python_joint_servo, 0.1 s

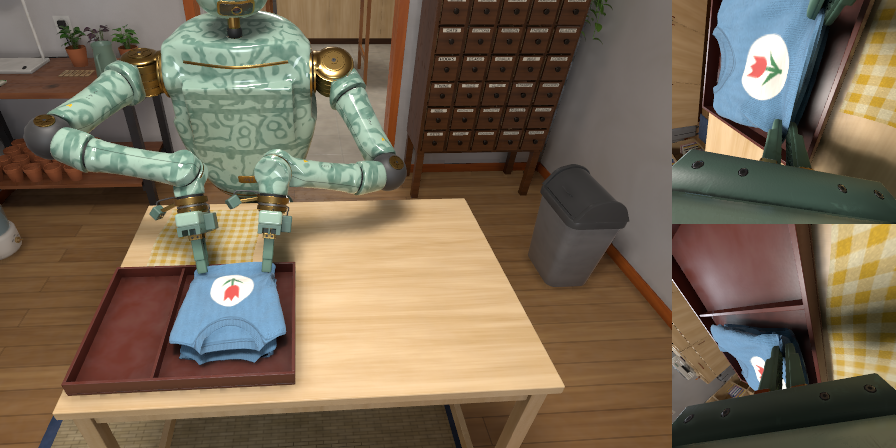R joints 96 29 -101 114 -161 84 161, 540 -59 816, 56 14 -82, -83 3 -56, 6. L joints 66 28 -66 115 65 -108 16, 542 79 816, 56 -11 -82, -83 -5 -56, 8. Torso joints 207. Base. Camera 1276 175 1479, -80 6 -60, 6 100 2
right.servo_j([1.683, 0.506, -1.767, 1.982, -2.816, 1.462, 2.808])
right.gripper.move(0.006)
left.servo_j([1.152, 0.494, -1.154, 1.999, 1.132, -1.889, 0.285])
left.gripper.move(0.008)
torso.move(0.207)
base.move(0.000, 0.000, 0.000)

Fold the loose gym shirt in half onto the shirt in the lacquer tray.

right.servo_j([1.680, 0.492, -1.764, 1.960, -2.796, 1.467, 2.801])
right.gripper.move(0.007)
left.servo_j([1.150, 0.502, -1.151, 1.992, 1.139, -1.872, 0.262])
left.gripper.move(0.006)
